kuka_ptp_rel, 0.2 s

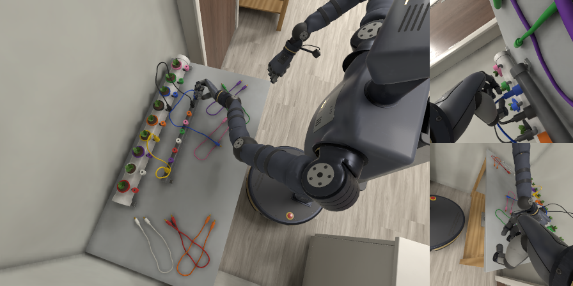R joints 50 89 -91 126 94 -28 -49, 308 -280 140, 0 0 -100, 34 94 0, 12, tips 18 28 107, 18 66 108, 6 44 74, -10 41 66, -21 39 60. L joints 45 -9 -91 42 -49 -52 34, 661 -81 96, 87 46 -17, -46 89 0, 4, tips 17 -33 106, 18 -60 107, 6 -44 71, -10 -41 63, -21 -39 58. Torso joints 782. Base. Camera 251 413 1106, 19 -28 -94, -90 -42 -5

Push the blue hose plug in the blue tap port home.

R: PTP_REL {A1 -0.03, A2 0.09, A3 -0.03, A4 0.12, A5 -0.12, A6 0.08, A7 0.07}
R: GRIP(11.4)
L: PTP_REL {A1 -0.02, A2 0.13, A3 0.00, A4 0.30, A5 0.03, A6 -0.14, A7 -0.13}
L: GRIP(6.3)
L: SET_index({index_x -0.5, index_y 1.1, index_z 0.1})
